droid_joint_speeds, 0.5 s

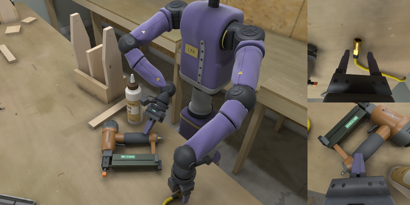R joints 81 11 -128 108 12 -75 121, 359 17 57, 75 14 -65, 18 -98 -1, 0. L joints 78 35 -110 47 -79 63 -5, 434 266 32, 0 0 -100, 27 96 0, 44. Torso joints 502. Camera 760 502 745, -51 -56 -65, -74 67 0

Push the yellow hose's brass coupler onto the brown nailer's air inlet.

[0.00, 0.00, 0.00, 0.00, 0.00, 0.00, 0.00, 1.00, -0.12, -0.10, 0.03, -0.21, 0.04, -0.05, -0.11, 0.35, 0.000]
